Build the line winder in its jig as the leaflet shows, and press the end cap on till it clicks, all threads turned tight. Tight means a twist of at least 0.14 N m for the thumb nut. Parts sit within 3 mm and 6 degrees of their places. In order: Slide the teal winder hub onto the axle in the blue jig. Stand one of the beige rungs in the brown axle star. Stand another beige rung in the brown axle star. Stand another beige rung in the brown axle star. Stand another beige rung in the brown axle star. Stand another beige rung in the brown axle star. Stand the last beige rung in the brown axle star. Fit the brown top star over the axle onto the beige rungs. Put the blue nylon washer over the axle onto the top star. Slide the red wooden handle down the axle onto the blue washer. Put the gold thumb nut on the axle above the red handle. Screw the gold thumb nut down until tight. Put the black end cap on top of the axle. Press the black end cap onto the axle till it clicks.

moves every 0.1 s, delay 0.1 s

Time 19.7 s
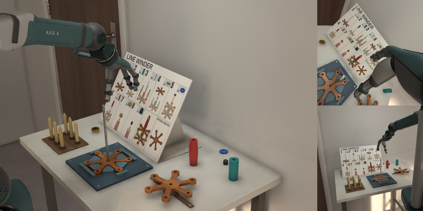C524 R468632574500600500560500580096t515488623i521606624m504606625e402563479

hold
Rm500498500
Ri498500500m500481499
Ri496500500m500456485
Ri495500500m501445462
Rm502459456
Ri498500500m502482469
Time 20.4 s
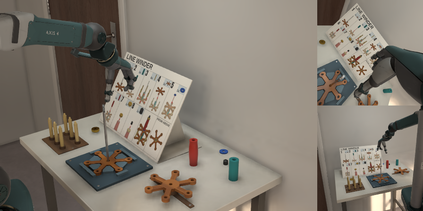C524 R468632574500600500560500580073t515488623i516605624m505548591e402563479

Rm501496487
Rm500499493
Rt500501500i499499500m500500495
R505502498501502500500t500511501i499489501
R512505494502505501500t500514501
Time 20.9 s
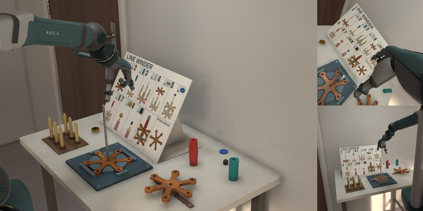C524 R468633574500600501561500579066t515491624i515601625m506544575e402563479

R522510489503509501500t500515501i500486501
R531513484504513502500t500513500i500487500
R536516481506516502500t500502500i501497500
R538516480507517502500t500512500i501488500m500500498
R538516480507518502500t500505500i500495500m500499500
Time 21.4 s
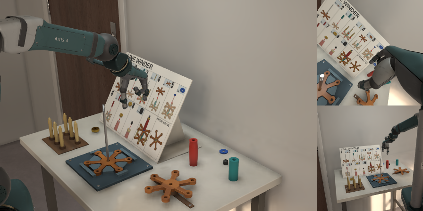C524 R483639568497600509578496563042t515507625i515585625m506544574e405564481

R537516480507517503500t501514499i501486499m500500499
R536516480508517502500t500499500i500499500m500500501
R535515480508517502500t500498500i500503500
R535515481508517502500
R535516481509517502500
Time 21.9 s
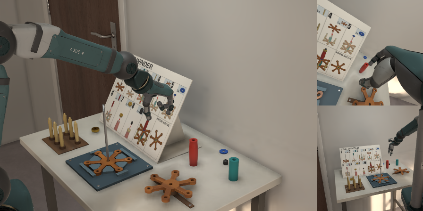C524 R501647560497597524593494536034t515513624i516580625m506544574e412565484

R535516481509516501500
R535516480509516501500
R535517480509516501500
R535517480510516501500
R536517480510516501500
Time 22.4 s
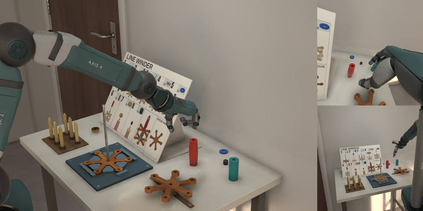C524 R519656552503592540600494507035t515512624i516581625m506544574e422569486

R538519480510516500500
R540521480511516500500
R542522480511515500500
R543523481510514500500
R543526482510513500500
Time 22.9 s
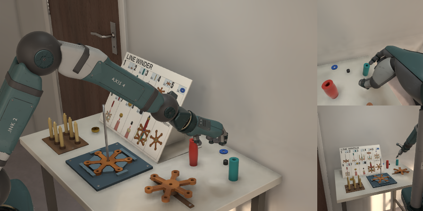C524 R540666544514583554598497479035t515512624i516581625m506544574e437576489

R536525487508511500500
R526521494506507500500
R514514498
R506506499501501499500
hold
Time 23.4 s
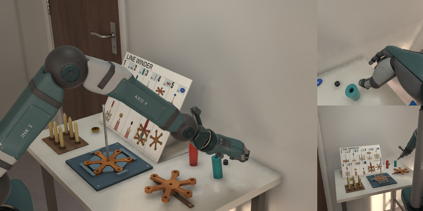C524 R552675542519578559595500469035t515512624i516581625m506544574e447583491

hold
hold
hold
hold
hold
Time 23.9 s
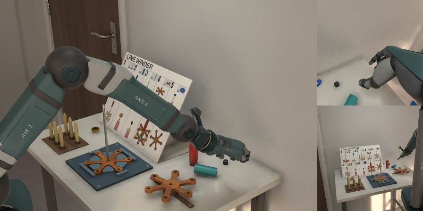C524 R552675542520578559595500468035t515512624i516581625m506544574e447583491

hold
hold
R498500503496496499500t500506500i500495500
R496501505492492498500
R494502507489489497500i500495500
R494502507487488497500t500503500i500497500
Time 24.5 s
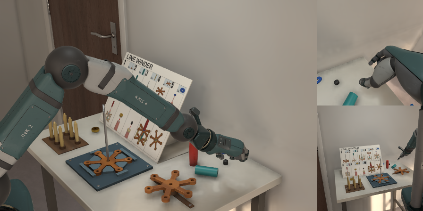C524 R550675543517583553597495477028t516517624i516577625m506544574e447583492

R494501507486487496500t500512498i501488498m500500498
R495501507486487496500t500503500i500496500m500499500
R495502507487487496500t499498500i499502500m500500501
R495502507487487497500i499506501m500500501
R494501507486486496500
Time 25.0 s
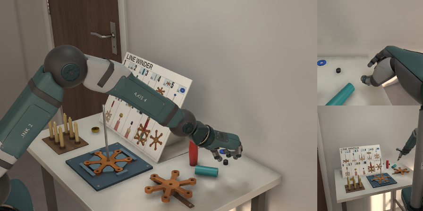C524 R547677546513592536599485503024t515520624i515574625m506543574e446583493

R495501507486486496500t500499500
R495502507487486496500
R495502507487487496500
R495502506487486496500
R495502506487486496500
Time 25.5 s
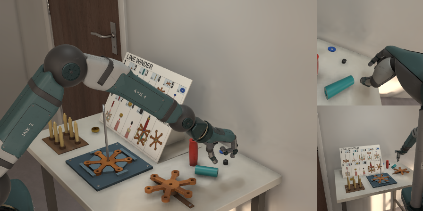C524 R545677548514597518594481529025t515519624i515575625m506543574e446583495

R495502507487486496500
R494502507488486496500
R494503506488486496500
R494503506488486496500
R495503506488485496500
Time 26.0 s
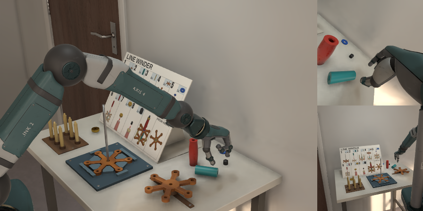C524 R543679550519598500582484555025t515519624i515575625m506543574e445584497

R495503506488485495500
R494504506488485495500
R493505506488486496500
R494506506488486496500
R494506506489486496500
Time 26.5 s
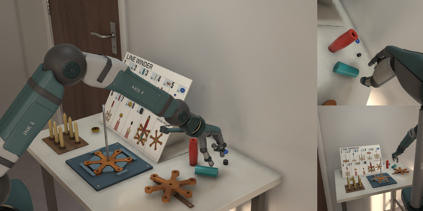C524 R540681552530594486563492577025t515519624i515575625m506543574e445584499

R495507505490487496500
R496507503491489497500
R498505502495493498500
hold
hold
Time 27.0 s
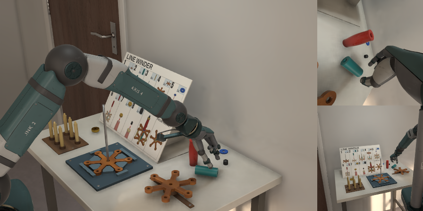C524 R538684554539590479548500588025t515519624i515575625m506543574e445585500

R500500500500500500500
hold
R500506500
R500512499
R500516499
R501516500
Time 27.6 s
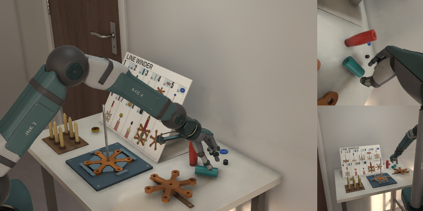C524 R538688554539590479548500588025t515519624i515575625m506543574e446586501

R500515500
R500512500
R500507500
hold
R500500500
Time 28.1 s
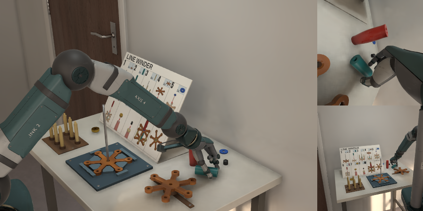C524 R539693554539590479548500588025t515519624i515575625m506543574e448589502

hold
Rt500505500i500495500
hold
Ri500495500
Rt500504500i500495500
Ri500495500
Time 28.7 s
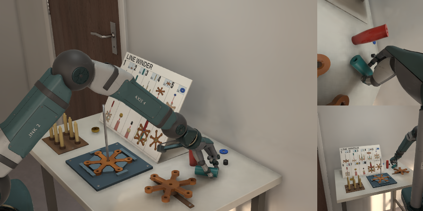C524 R539693554539590479548500588017t515524624i515569625m506543574e448589502

Rt500503500i500495500
Rt500501500i500498500
Rt500505499i500495499m500500499
Rt501508499i501493498m500500497
hold
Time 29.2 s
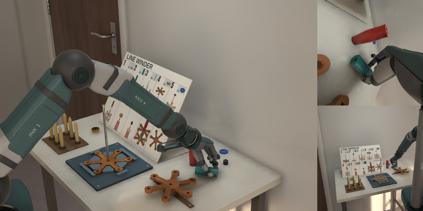C524 R539693554539590479548500588014t515526624i515566625m506543572e448589502

Rt501509498i501491498m500500497
Rm500500497
Rm500500497
Rt500508498m500500497
R504497497500500499500
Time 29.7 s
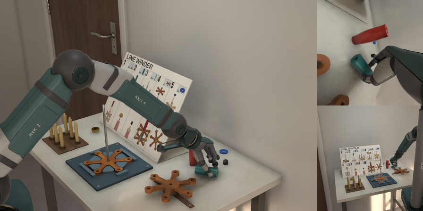C524 R539693554539590479548500588014t515526624i515566626m506544568e448589502

R509494493499500498500m500500497
R514495489497498495500
R517498487496496493500m500500497
R517501486496496492500
R516502486496496492500
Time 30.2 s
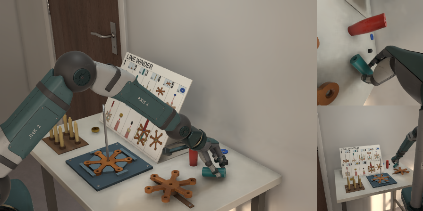C524 R546691549547585477545500589014t515526624i515566625m506544564e450590501

R512505490497498495500m500501499
R508506494
R504504497
hold
hold
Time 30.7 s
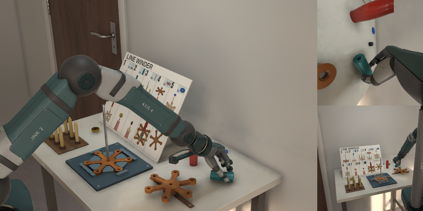C524 R550693546552582475543500590014t515526624i515566626m506545563e452591500

hold
Rt500504499i501496499
Rt501500500i500499500
Rt500498500i500502500
Rt500496500i500504500
Rt500493500i500509500m500499503
Rt500494500i500507500m500500506
Rt500497500m500499507
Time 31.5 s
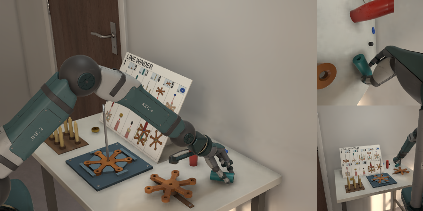C524 R550693546552582475543500590025t516519624i515574626m506544566e452591500

Rm500500506
Rm500500505
hold
Ri500499500
Rm500500501
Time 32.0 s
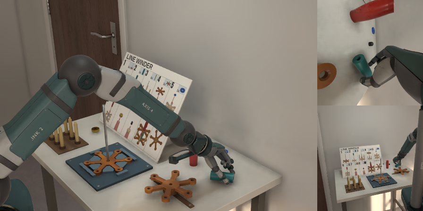C524 R550693546552582475543500590026t515518624i515575626m506544574e452591500

hold
R497500500500499499500
R492501502499497497500
R488501503498495495500
R485501504497493493500
R483501504497493493500
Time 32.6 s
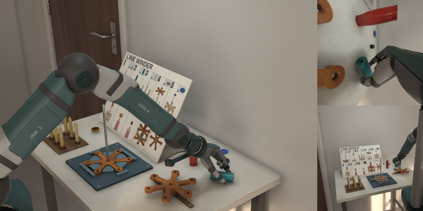C524 R546693547558578477537500593026t515518624i515575626m506544574e450590500

R482501504497493493500
R484501504497494493500
R486501504498494494500
R490501503498496496500
R495500501499498498500
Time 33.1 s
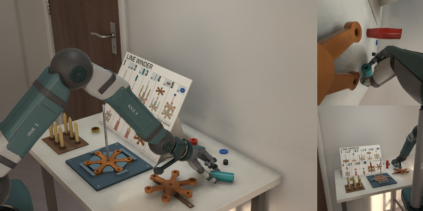C524 R538693549569570480528500596026t515518624i515575626m506544574e447587501

hold
hold
Rt500505500i500494500
hold
Ri500494500
Rt500504500i500494500
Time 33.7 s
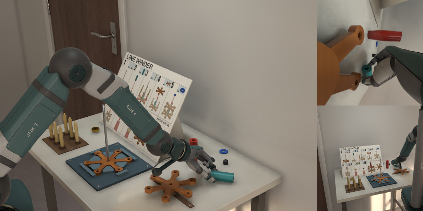C524 R538693549569569480527500596019t516522624i515570626m506544574e447587501

Rt500504500i500494500
Ri500494500
Rt500501500i500497499
Rt500505499i501493498m500500499
Rt500510498i501490497m500500497
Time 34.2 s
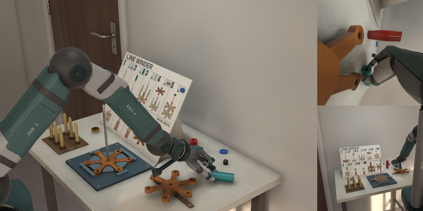C524 R538693549569569480527500596015t515524625i515565626m506544574e447587501

Rt500511497
Rt501512497i502489497m500500497
Rm500500497
Rm500500497
Rm500500497
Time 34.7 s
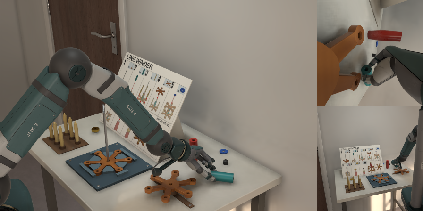C524 R538693549569569480527500596014t515525624i516564626m507544569e447587501

hold
Rt501511498m500500497
R500498500
R500494500m500500497e500494500
R500489500e500489500
R500485500e501485501
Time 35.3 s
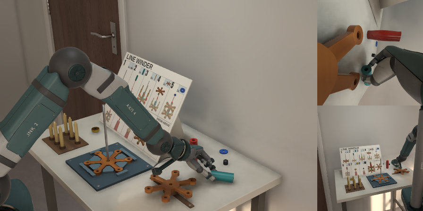C524 R538691549569569480527500596014t515525624i516564626m507544564e447585501

R500483500i501489497m500501498e501482500
R500478500e500479500
R500474500e498476499
R500472500e497475499
R500474500e498476499
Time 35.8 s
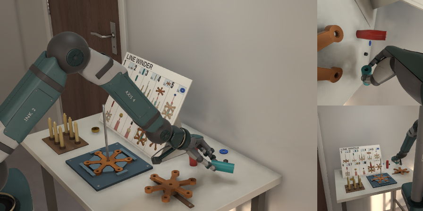C524 R538679549569569480527500596014t515525624i515564625m507545562e446574501

R500477500e500478500
R500479500e501479500
R500479500e500478500
R500479500e501479500
R500479500e500478500
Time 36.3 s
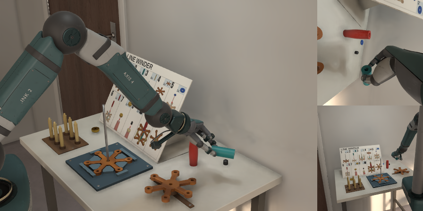C524 R538669549569569480527500596014t515525624i515564625m507545562e446562501

R500477500e500478500
R500478500e500478500
R500479499e500479500
R500480499e500480500
R500479500e500479500
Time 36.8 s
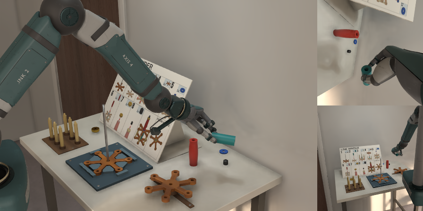C524 R538658549569569480527500596014t515525624i515564625m507545562e446551501

R500478500e500478500
R500478500e500478500
R500479500e500479500
R500480500e500479500
R500479500e500479500
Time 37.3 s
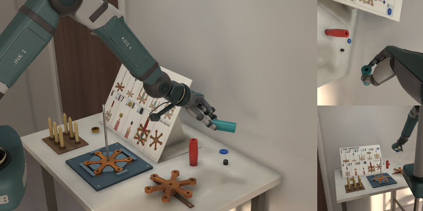C524 R538646549569569480527500596014t515525624i515564625m507545562e446540501

R500479500e500479500
R500478500e500478500
R500478500e500478500
R500478500e500478500
R500479499e500479500
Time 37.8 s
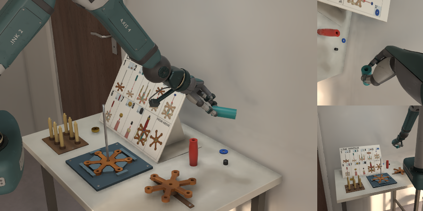C524 R538636549569569480527500596014t515525624i515564625m507545562e446529501

R500478499e500478500
R500478500e500478500
R500478500e500478500
R500478500e500478500
R500478500e500478500
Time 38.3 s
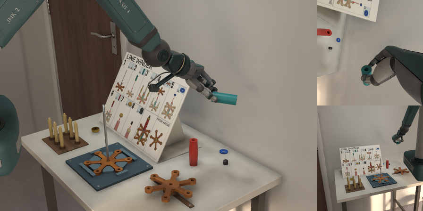C524 R538624549569569480527500596014t515525624i515564625m507545562e446518501

R500480500e501479501
R500484500e503481502
R500488500e503485501
R500492500e501491500
hold
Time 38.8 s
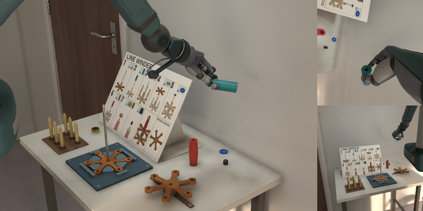C524 R538616549569570480527500596014t515525624i515564625m507545562e447510501

hold
hold
hold
R491498502503501501500
R481496505506503503500
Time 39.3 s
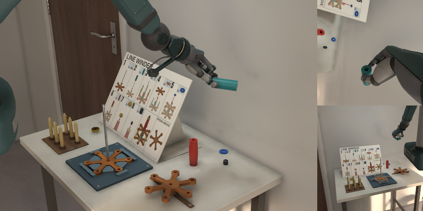C524 R537616549569570481528499596014t515525624i515564625m507545562e446509501

R470494509511505506500
R464494510514507509500
R463494511515508510500
R465494510515508510500
R468495510515508510500
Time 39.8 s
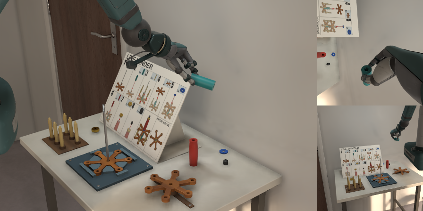C524 R518613554554584493541481589014t515525624i515564625m507545562e438503500

R470495509515508511500
R471496509515509511500
R471496508515509511500
R472497508514509511500
R473496508514508511500
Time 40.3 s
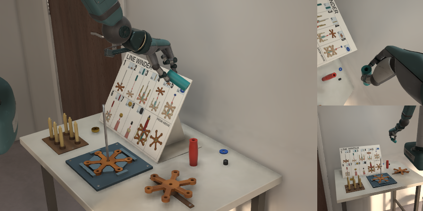C524 R502611559536593509559470575014t515525624i515564625m507545562e431498499

R473497508514509512500
R473497508514509512500
R473498508514508512500
R474498508514508512500
R473499507513508512500
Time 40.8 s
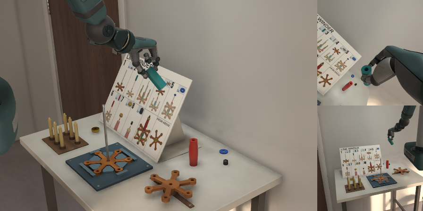C524 R489610562520595526575468558014t515525624i515564625m507545562e425495498

R472499507513508513500
R471500508513508513500
R471501509514508513500
R470502509513507513500
R469503509513507514500
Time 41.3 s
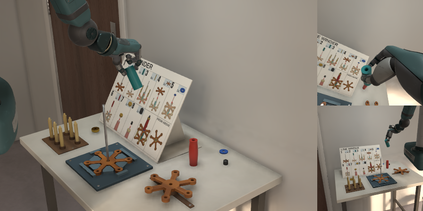C524 R473611567502588547589478539014t515525624i515564625m507545562e421494498

R467506509513506514500
R466510510512506515500
R466518510512506515500
R469524510511506515500
R478526506509505512500
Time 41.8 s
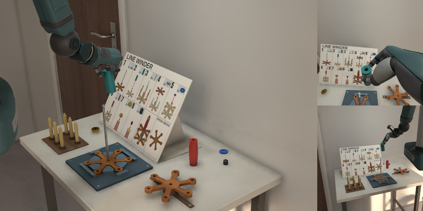C524 R457617571488577563596494526014t515525624i515564625m507545562e421497506

R489523503506504508500
R496514501503502504500
hold
R499500500
R499500500500500500500
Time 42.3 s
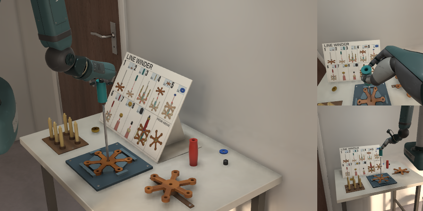C524 R454623572485572568597500522014t515525624i515564625m507545562e424502512

R500501500
R501504500
R501508499
R501511499
R501512500
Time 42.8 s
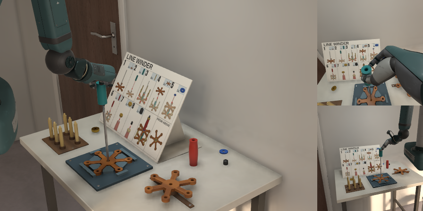C524 R454626572485572567597500522014t515525624i515564625m507545562e426504515

R501517500
R500524499
R500531499
R501535500
R500537500
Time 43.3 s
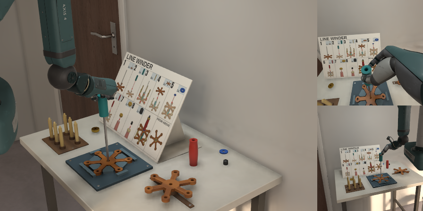C524 R454641572485572567598500522014t515525624i515564625m507545562e432515524

R500537500
R500537499
R500537499
R501537499
R501537500
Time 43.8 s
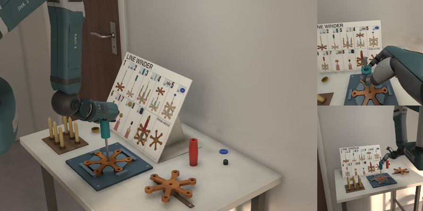C524 R454658572485572567597500522014t515525624i515564626m507545562e439535535

R501537500
R500535499
R500528499
R500520499
R501514499
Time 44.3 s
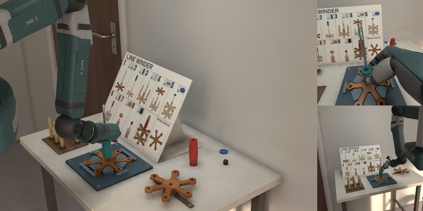C524 R454675572485572568597500522014t515525624i515564626m507545562e443552539

R501510499
R501506500
R500502500
hold
hold
Rt501509498i501492498
